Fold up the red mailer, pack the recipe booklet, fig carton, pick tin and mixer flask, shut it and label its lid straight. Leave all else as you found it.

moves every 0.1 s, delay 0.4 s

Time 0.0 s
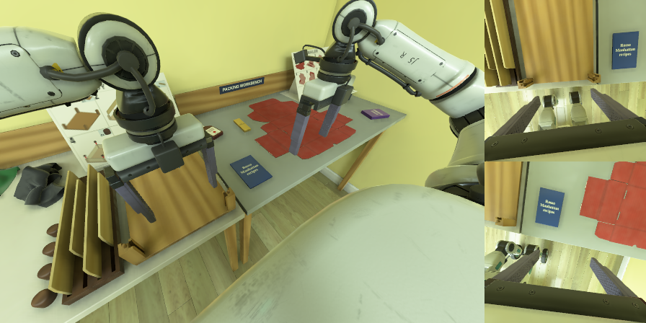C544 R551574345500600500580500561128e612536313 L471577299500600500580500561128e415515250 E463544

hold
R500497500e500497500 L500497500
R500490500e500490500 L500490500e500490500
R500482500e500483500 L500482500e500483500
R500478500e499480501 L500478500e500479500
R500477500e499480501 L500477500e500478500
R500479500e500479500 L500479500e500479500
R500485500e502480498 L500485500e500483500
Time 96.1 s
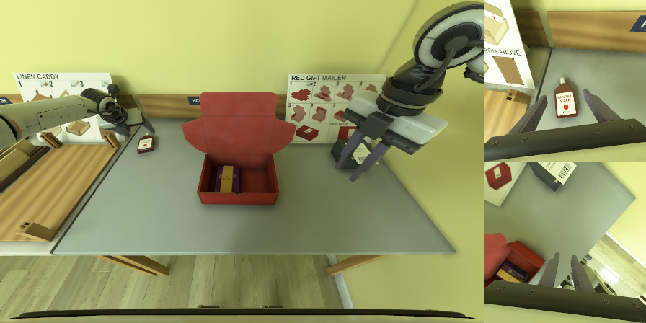C548 R566580312500600500551500414030e626518267 L388615395484583554596500529092e395539286 E500548

hold
L501500500
hold
L501501501
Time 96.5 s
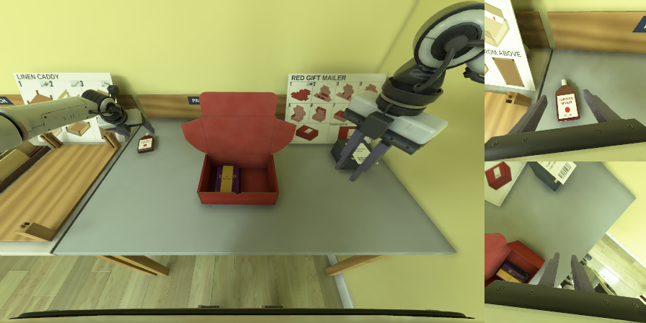C548 R566580312500600500551500414030e626518267 L388615396484582554596500529092e395539287 E500548

hold
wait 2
L500514499501499500500
L500527499
L500527499
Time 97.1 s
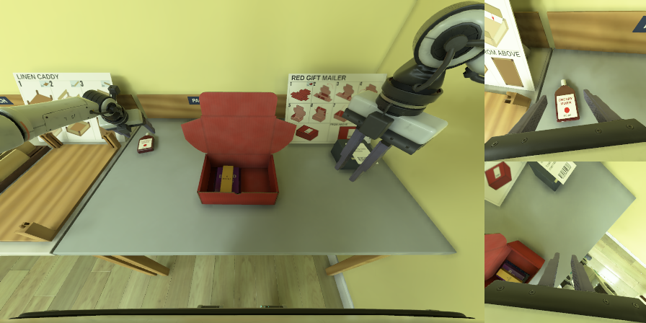C548 R566580312500600500551500414030e626518267 L388615396484582555596500529092e396539287 E500548

L500520500
L500516500
L500515500
L500510500
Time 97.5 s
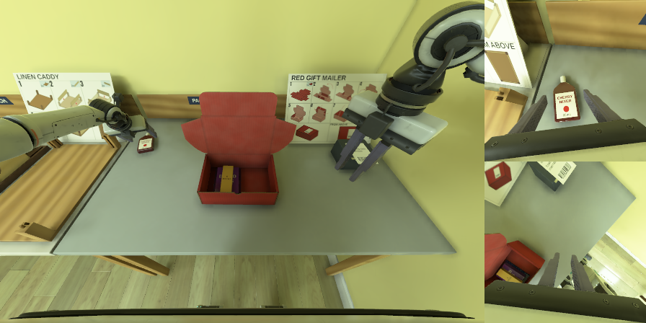C548 R566580312500600500551500414030e626518267 L388624396483582555596500529092e397544288 E500548

hold
hold
L500499500500499500471
hold
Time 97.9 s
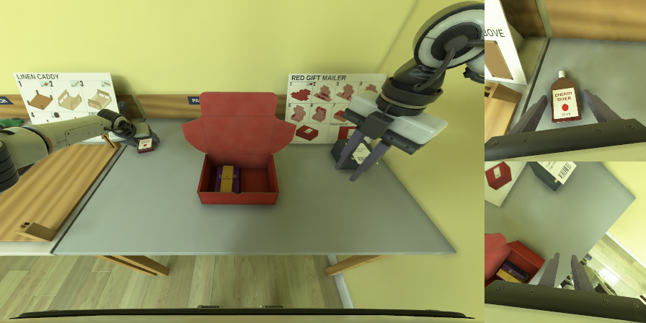C548 R566580312500600500551500414030e626518267 L388630396483582555596500530092e399548289 E500548

hold
hold
hold
hold
hold
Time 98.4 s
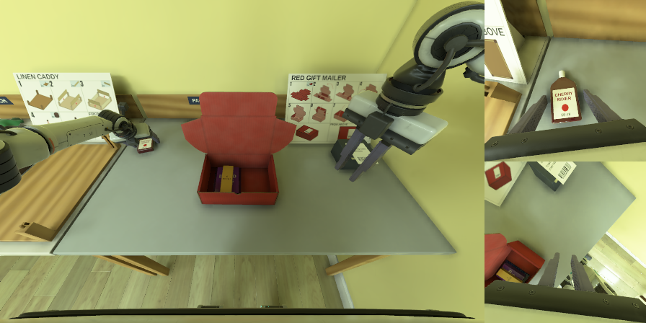C548 R566580312500600500551500414030e626518267 L388630396483582555595500530087e399547289 E500548

L500500500500501500494
hold
hold
hold
hold
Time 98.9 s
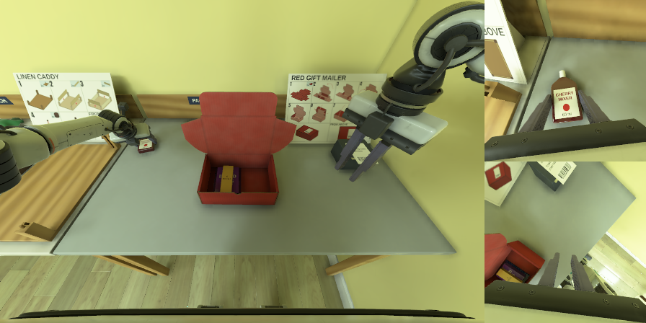C548 R566580312500600500551500414030e626518267 L388630396483582555595500530068e399547289 E500548

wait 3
L499494500
L501488498e495488498
L512481487500501500500
L524479474500503500500
L530480466500503500500
L534483462500503499500
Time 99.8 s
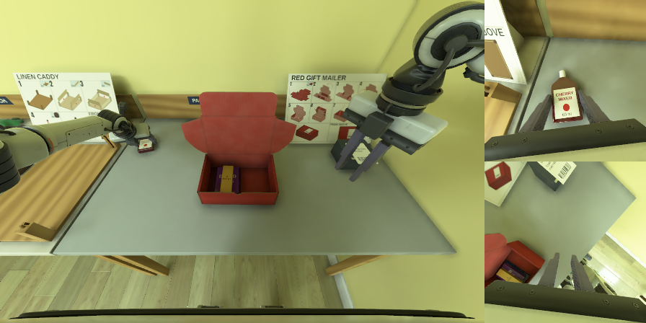C548 R566580312500600500551500414030e626518267 L388629396483582555596500530068e398545288 E500548

L536485460499503499500
L535486459499503500500
L535486458500504500500
L534486458500504500500
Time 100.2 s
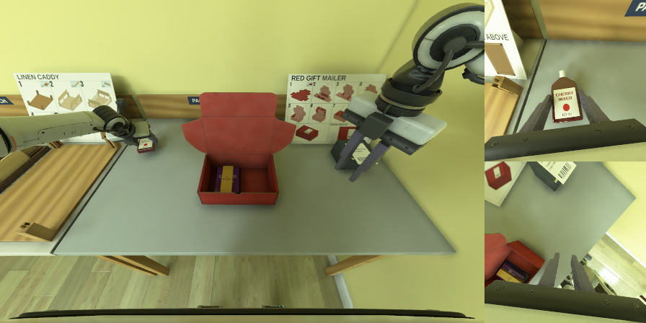C548 R566580312500600500551500414030e626518267 L399620384485581556597500526068e387535279 E500548

L533486458499503500500
L533487457499503500500
L534486458500504500500e495493491
L534486458500504500500
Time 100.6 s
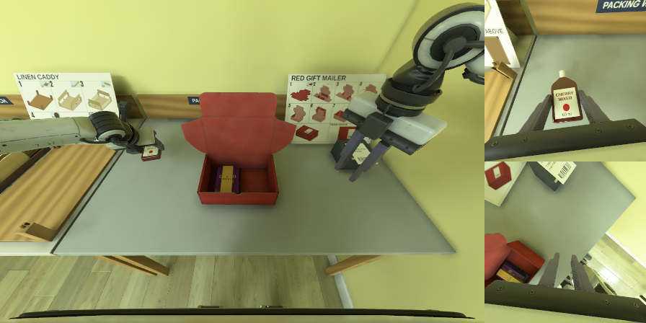C548 R566580312500600499551500414030e626518267 L414614366488581557598500521068e380531271 E500548

L537487461499504500500
R500500500 L540488465499504500500
L546490471500504500500
L550492478500504500500
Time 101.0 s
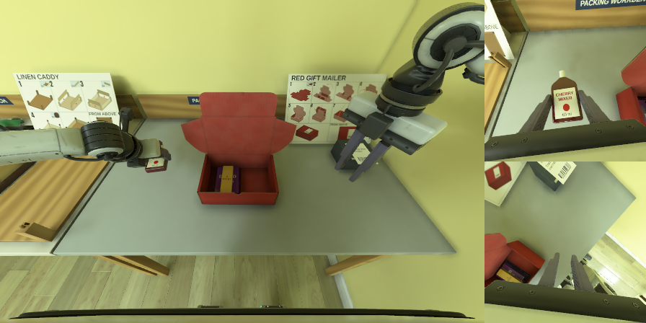C548 R566579312500600500551500414030e626518267 L429608347491581557599500516068e377528267 E500548

L553494486500504500500e536490538
L555495492500503499500
L555497497500503499500
L555498500500503500500
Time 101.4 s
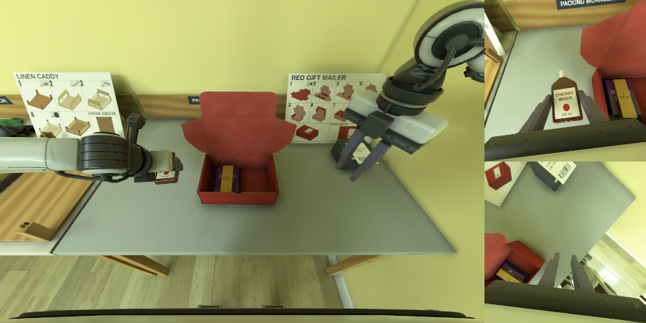C548 R566579312500600500551500414030e626518267 L448603333494582558599500510068e384526276 E500548

L556498502500503500500
L556499504500503499500
L555500506500503499500
L554501506500503499500
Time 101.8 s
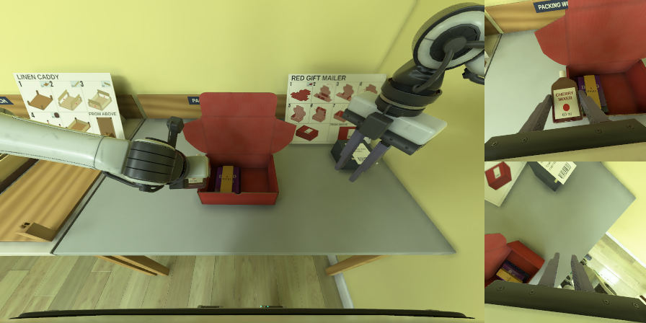C548 R566580312500600500551500414030e626518267 L472602330497582558600500506068e405524292 E500548

L554504507500503500500
L552509508
L536507506501501499500
L514503503
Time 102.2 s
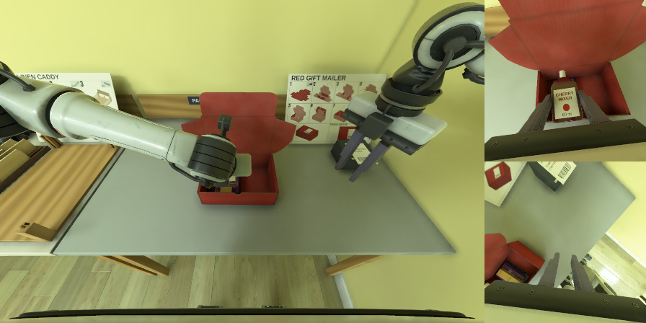C548 R566580312500600500551500414030e626518267 L496602332499582557600500502068e428526301 E500548

hold
hold
hold
hold
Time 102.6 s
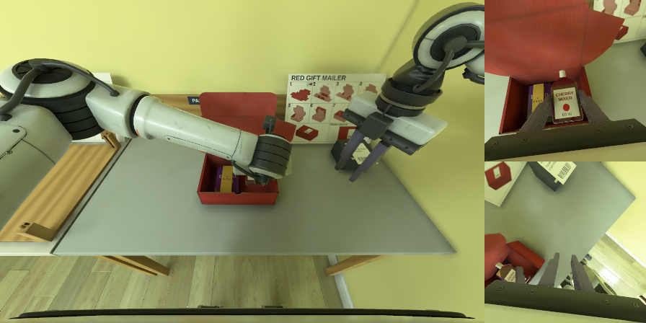C548 R566580312500600500551500414030e626518267 L515605334500582557600500500068e443529302 E500548

L500511502
L501524504500501501500
L501531503
L500533501
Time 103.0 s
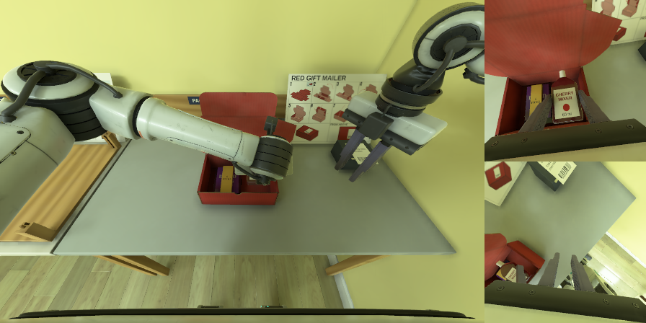C548 R566580312500600500551500414030e626518267 L515605335500582557600500500068e442529302 E500548

L500534499
L500532499
L500525500
L500516500500500499513
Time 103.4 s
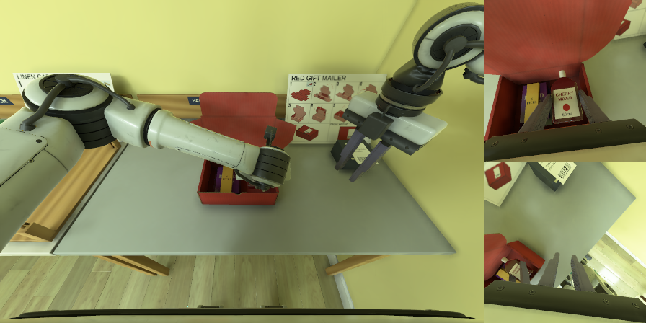C548 R566580312500600500551500414030e626518267 L515616336500582557600501499068e445536303 E500548

L500507499
hold
L500500500
hold
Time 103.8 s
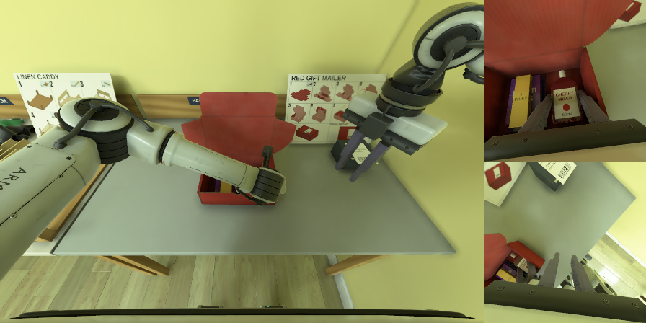C548 R566580312500600500551500414030e626518267 L515628336500582557600500499068e446543302 E500548

hold
hold
hold
R493487512500506500500 L500485500
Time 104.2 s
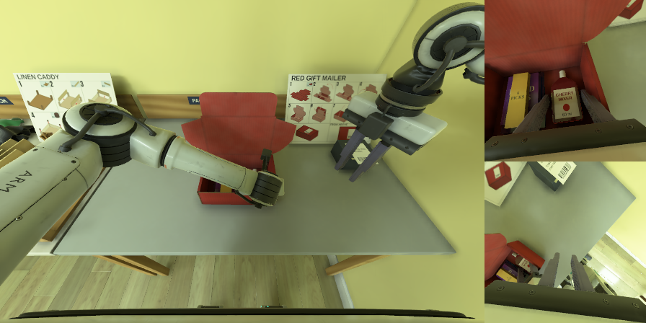C548 R566580312500600500551500414030e626518267 L515629336501582557600500499081e446543303 E500548

R485476525499511500500 L500469500
R480477535499511499500 L500463500
R479484540500510499500 L500465500
R479489542500509500500e467488527 L500465500
R480491543500508500500e465490525 L498466500500499500460
R480492544501508500500 L488470499498494499460
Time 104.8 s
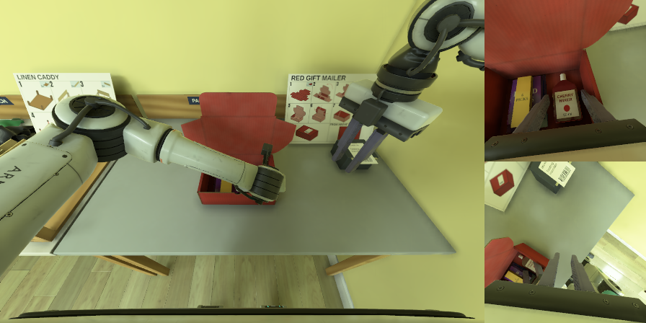C548 R562573319500600498541499409030e618514275 L515621336501582557600500499081e444536303 E500548

R479495544501508500500 L478475497496488497460
R479497544501509500500 L470478497495485496500
R479501542500511500500 L464480496494484495460
R481509534500513499500 L460479497494483495476
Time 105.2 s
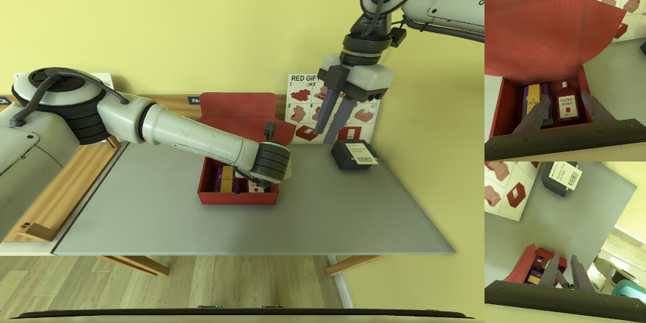C548 R553568338500600497529497404030e602510287 L514605336500582557600499501081e441528302 E500548

R484516524501512499500 L457477498494483496500
R492512513501507500500 L456475499494483496500
R498504504 L457474501494483495500
L458473504494483495500
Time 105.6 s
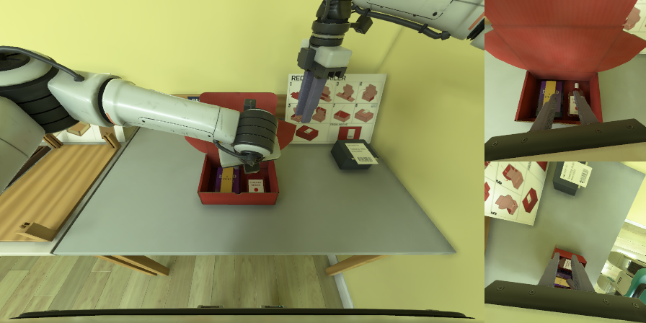C548 R543567356499600496513496401030e581512297 L500595334494587549597493524041e428523300 E500548

L460473506494483496500
L463474509494483496500
L467474511494484496500
L471475513494484496500
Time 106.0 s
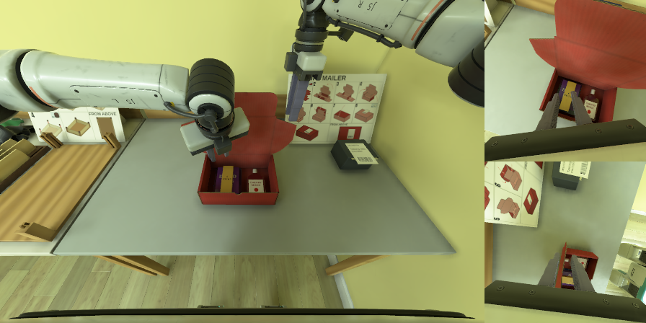C548 R540571361500600496504496400030e577514299 L481584334490591539587489549030e412519294 E500548

L474478514495483496500
L478482515495483496500
L482484516495484495500
L488490517494484495500
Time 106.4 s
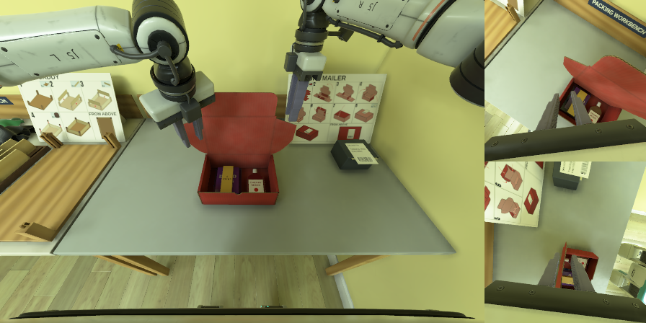C548 R540571361500600497504497400030e578514299 L465572338488595527571489570030e404516290 E500548

L492495518494483496500
L497500518495483496500
L500504517495484496500
L503508516495484496500
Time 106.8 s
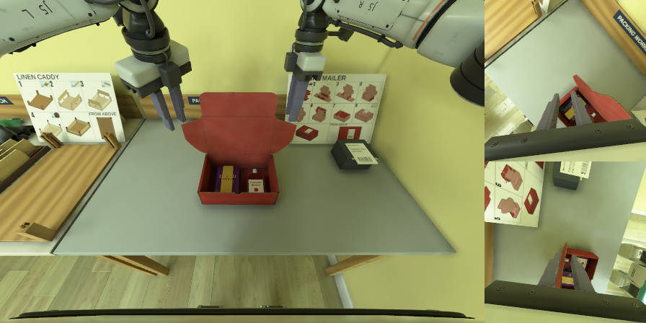C548 R540571361500600497504497400030e578514299 L456564345490598516550491586030e405515290 E500548

L506510516495484496500
L509515520496486496500
L510517522497489497500
L507512514499494498500
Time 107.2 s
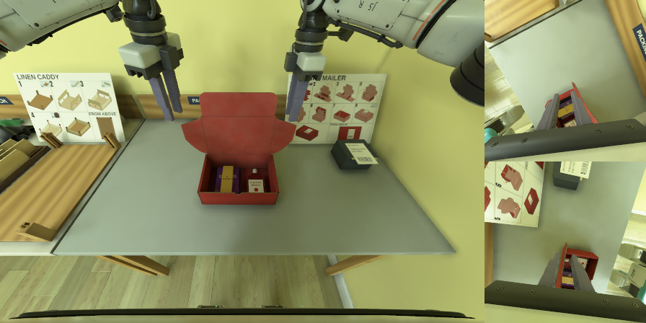C548 R540571361500600497504497400030e578514299 L455565353494600504526498597030e413516294 E500548

hold
hold
hold
hold
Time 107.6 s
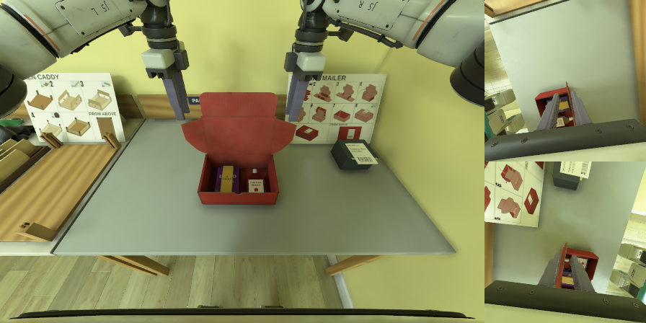C548 R540571361500600497504497400030e578514298 L458571361499600496507504600030e424519298 E500548

hold
L500500501
L501499501
hold
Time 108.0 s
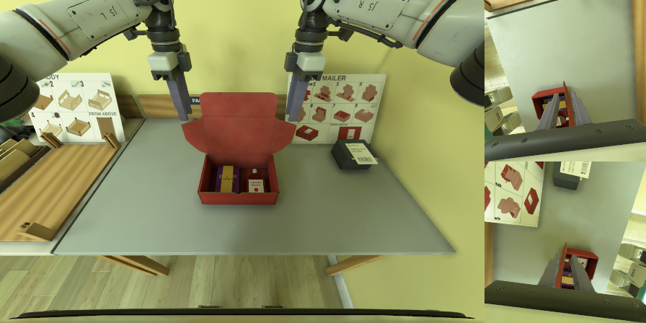C548 R540571361500600497504497400030e578514298 L458571361500600498506502600030e423519298 E500548

L500500500
hold
hold
R500511501501502499500 L500511500500497500500
R500521501501504499500 L500522499500494500500
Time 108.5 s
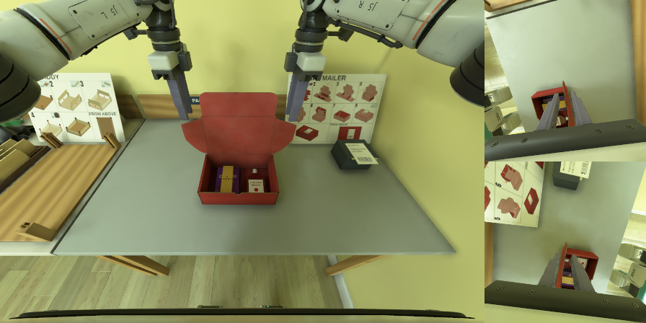C548 R540571361500600497504497400030e578514299 L459571361500600498506502600030e424519299 E500548

R500525501 L499526499
R500522500500501500500 L499522500
R500513499 L500513500
R500504500
hold
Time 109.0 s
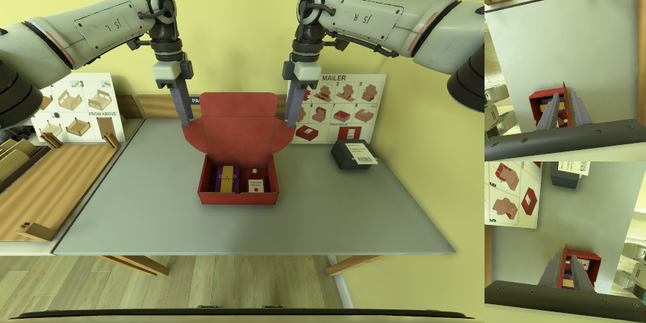C548 R540578361500600498501498400030e579517299 L459579361500600498501502600030e421523299 E500548

R500500500500500500470 L500500500500500500470
hold
hold
hold
hold
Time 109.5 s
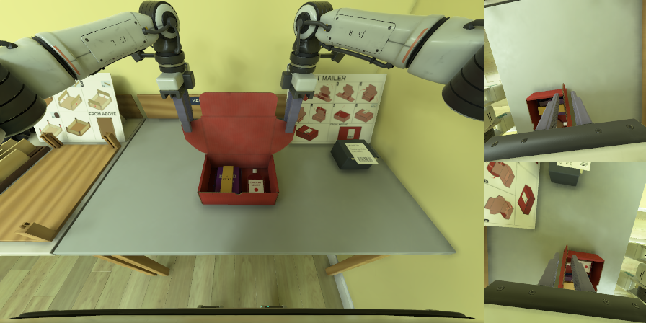C548 R540582361500600498501498400030e580518299 L459582361500600498501502600030e420525299 E500548

L500500500
hold
hold
R500500500500501500500 L500500500500498500500
